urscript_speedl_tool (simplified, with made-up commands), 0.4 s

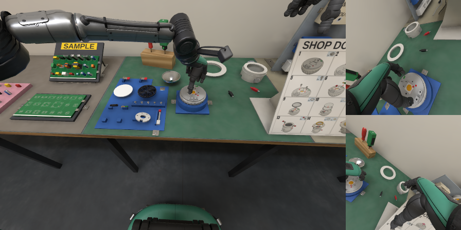R 293 83 338, 0 100 1, 5 -1 100, 96, tips 15 -12 123, 21 106 124, 4 106 125, -13 107 122, -28 104 102. L 85 305 390, -2 100 -3, -54 -4 -84, 70, tips 15 -6 125, 23 -91 126, 6 -90 125, -10 -40 66, -21 -39 60. Base. Head 3 37. Camera 1184, -1 78 62, 100 1 0

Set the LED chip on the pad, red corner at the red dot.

right: speedl(in_tool([0.000, 0.000, 0.000, 0.00, 0.00, 0.00]), a=5)
right: rq_move(0)
right: set_thumb([0.000, 0.000, 0.000])
right: set_index([0.000, 0.000, 0.000])
right: set_middle([0.000, 0.000, 0.000])
right: set_ring([0.000, 0.000, 0.000])
right: set_little([0.000, 0.000, 0.000])
left: speedl(in_tool([0.010, -0.005, 0.001, 0.02, -0.01, 0.70]), a=5)
left: rq_move(65)
left: set_thumb([0.000, 0.000, 0.000])
left: set_index([0.000, 0.000, 0.000])
left: set_middle([0.000, 0.000, 0.000])
left: set_ring([0.000, 0.000, 0.000])
left: set_little([0.000, 0.000, 0.000])
set_base([0.000, 0.000, 0.000])
set_head([0.00, 0.00])
